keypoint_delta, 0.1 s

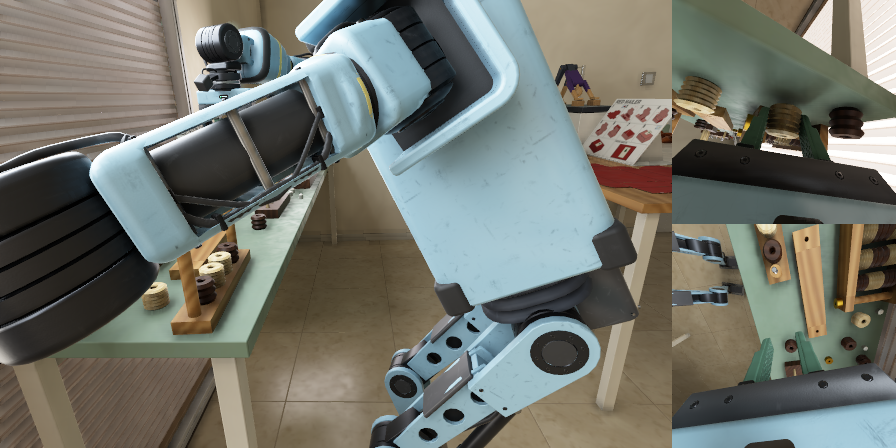R -231 91 839, 0 100 1, -100 0 -2, 32. L -436 297 542, -15 71 69, -98 0 -22, 41. Base. Camera 1109, -1 32 95, 100 5 0

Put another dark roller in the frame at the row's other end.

R500500500 L500508501511500501489500496 B500500500
